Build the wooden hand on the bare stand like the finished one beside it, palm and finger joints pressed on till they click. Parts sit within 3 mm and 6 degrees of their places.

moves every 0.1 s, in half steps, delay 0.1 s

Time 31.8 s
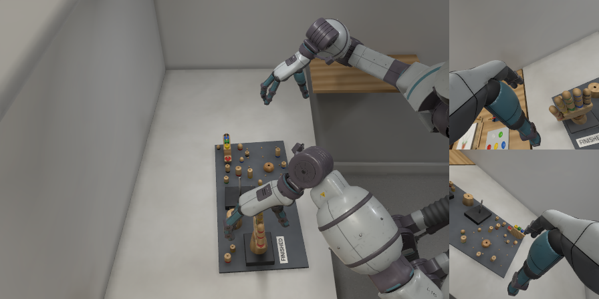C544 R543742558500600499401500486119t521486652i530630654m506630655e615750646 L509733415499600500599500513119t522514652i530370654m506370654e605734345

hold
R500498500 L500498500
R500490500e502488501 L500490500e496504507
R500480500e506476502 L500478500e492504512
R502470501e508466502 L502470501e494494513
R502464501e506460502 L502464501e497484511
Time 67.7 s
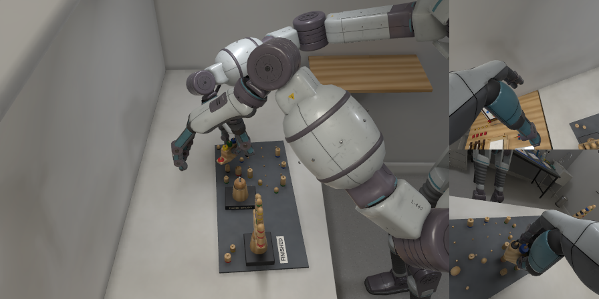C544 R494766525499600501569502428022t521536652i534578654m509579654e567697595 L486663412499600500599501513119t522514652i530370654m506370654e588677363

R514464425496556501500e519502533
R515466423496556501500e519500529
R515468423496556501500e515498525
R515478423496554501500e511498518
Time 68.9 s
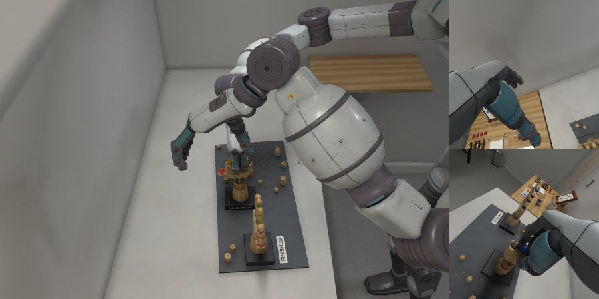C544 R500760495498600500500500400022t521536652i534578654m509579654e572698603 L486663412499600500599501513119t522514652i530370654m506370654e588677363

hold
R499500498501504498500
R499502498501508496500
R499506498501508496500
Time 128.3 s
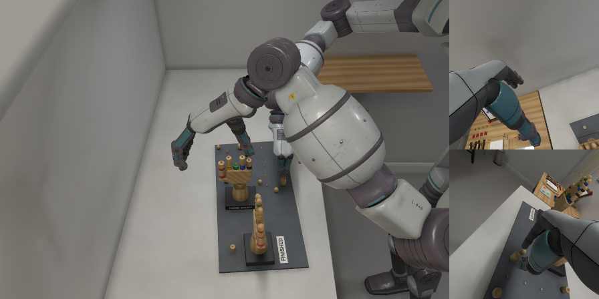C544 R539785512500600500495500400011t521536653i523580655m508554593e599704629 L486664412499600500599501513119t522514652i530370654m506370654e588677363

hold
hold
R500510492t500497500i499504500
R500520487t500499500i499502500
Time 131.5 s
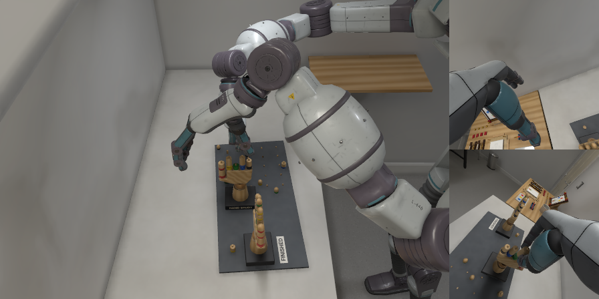C544 R497743497501600500497500400004t521541653i524575654m509555578e571693604 L486664412499600500599501513119t522514652i530370654m506370654e589677363

R493546483
R501532498
R502512501
hold
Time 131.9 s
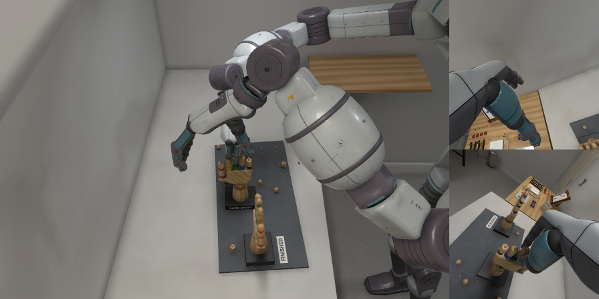C544 R496750495501600500496500400004t521541653i524575654m509555578e571696602 L486664412499600500599501513119t522514652i530370654m506370654e588677363

hold
hold
hold
hold
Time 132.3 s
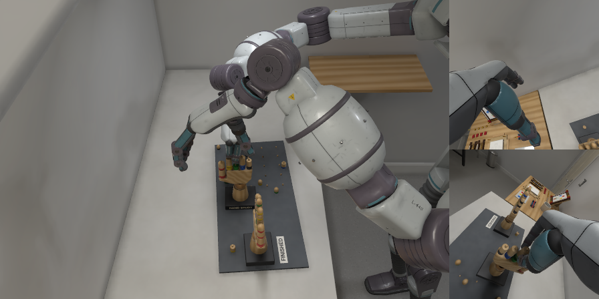C544 R496750495500600500496500400004t521541653i524575654m509555578e571696602 L486664412499600500599501513119t522514652i530370654m506370654e589677363

R500504500
R500506500
R500508500
R500508500
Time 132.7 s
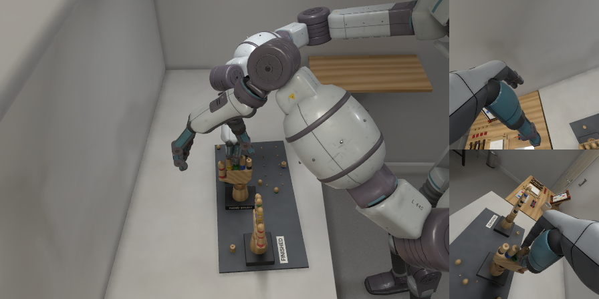C544 R496751495500600499496500400004t521541653i524575654m509555578e571697602 L486664412499600500599501513119t522514652i530370654m506370654e589677363

R500508500
R500508500
R500506500
R500504500
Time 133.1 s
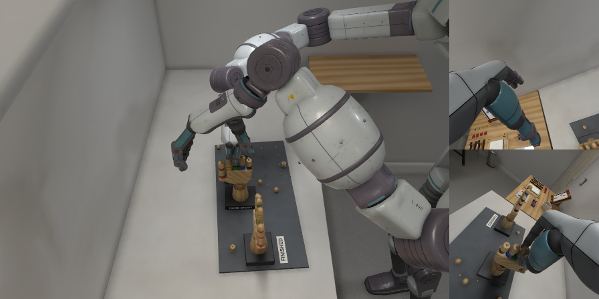C544 R496752495500600499496499400004t521541653i524575654m509555578e571697602 L486664412499600500599501513119t522514652i530370654m506370654e589677363

R500502500
hold
hold
Rt502505499i501495499
Rt500501500i500499500
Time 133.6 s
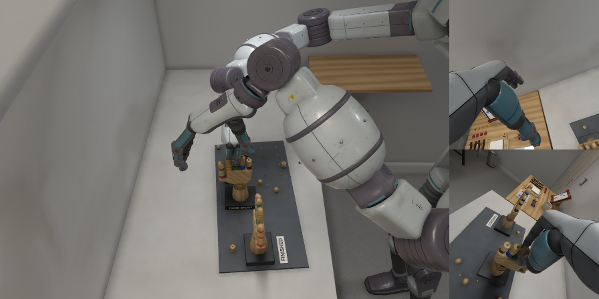C544 R496753495500600499496499400004t521541653i524576654m509555578e571698602 L486664412499600500599501513119t522514652i530370654m506370654e589677363

Rt500499500i500501500
R500502500
Rt500499500i500501500
Rt500499500i500501500
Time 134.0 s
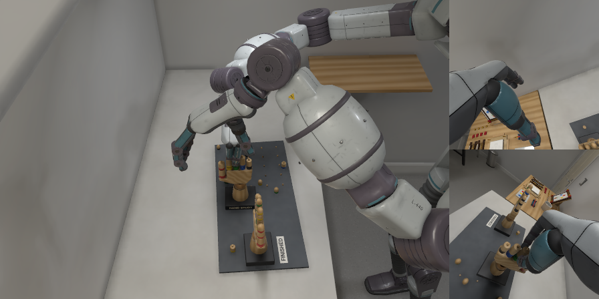C544 R497753495500600499496499400007t521539653i524577655m509555578e571698602 L486664412499600500599501513119t522514652i530370654m506370654e589677363

Rt500498500i500502500
hold
Rm500499503
Rt500499500m500500507
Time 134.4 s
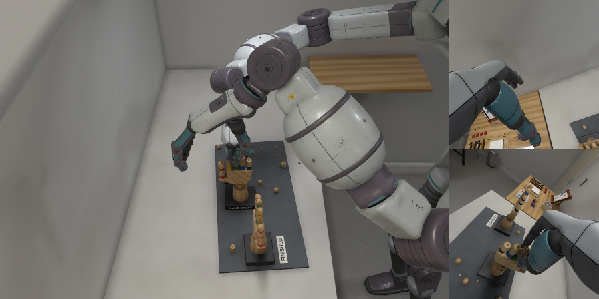C544 R496753495500600499496500400010t521537653i524579655m509555578e571698602 L486664412499600500599501513119t522514652i530370654m506370654e589677363

Rt500499500i499501500m500500507
Rt500498500m500500505
hold
Rm500500503
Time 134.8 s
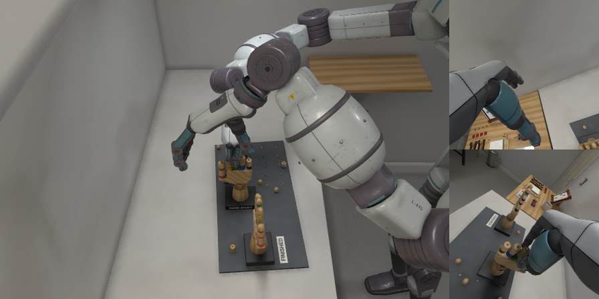C544 R496753495500600499496499400012t521536653i523580655m509555586e571698602 L486664412499600500599501513119t522514652i530370654m506370654e589677363

R500490500
R500474500m500500503
R500460500m500500503e496478507
R501458502498500499500
R500466513494500500500m500500503
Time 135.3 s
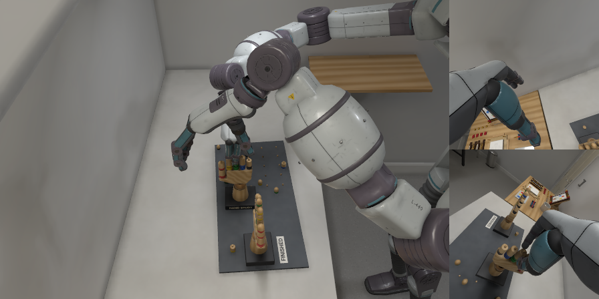C544 R496748495500600499496499400012t521536653i523580655m509554590e571695602 L486664412499600500599501513119t522514652i530370654m506370654e588677363

R498474527485500500500
R499490533481500501500
R500504529481500501500
R501512519487500500500
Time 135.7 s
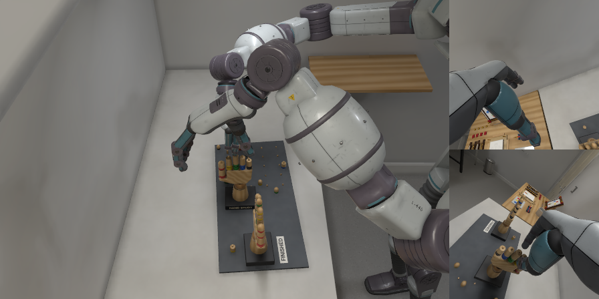C544 R496742499500600491496491400012t521536653i523580655m509554593e574695607 L486664412499600500599501513119t522514652i530370654m506370654e588678363

R500510506
R498510499
R499514498
R500520500i500501500
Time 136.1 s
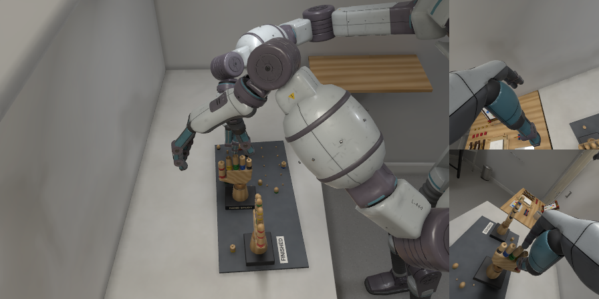C544 R496744501499599485497485401012t521535653i523580655m509554593e577698609 L486664412499600500599501513119t522514652i530370654m506370654e588677363

R501526502
R499528502
hold
hold
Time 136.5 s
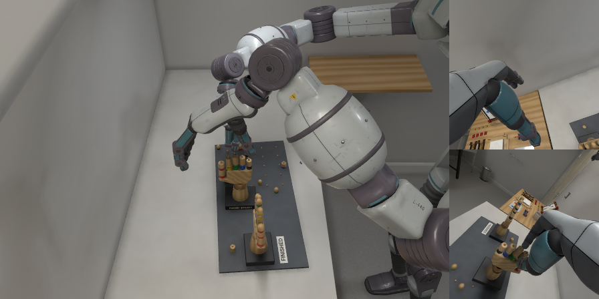C544 R496745501499599483496483401012t521535653i523580654m509555593e577699609 L487664412499600500599501513119t522514652i530370654m506370654e589678363

Ri500501501
hold
R500510500t500497501i499505502
R501486498507496498500i499506502e489480497
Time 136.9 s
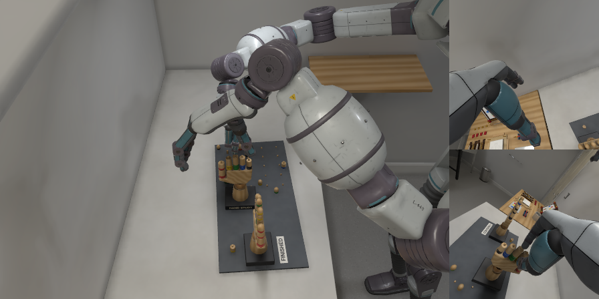C544 R496745500499598483496483402011t521535653i523579654m509555593e577699609 L487664412499600500599501513119t522514652i530370654m506370654e589678363

R496466478506490500500t501498500i499506501
R492450452506486502500i500502500
R493476425506480500500i500499499
R493512406508476500500
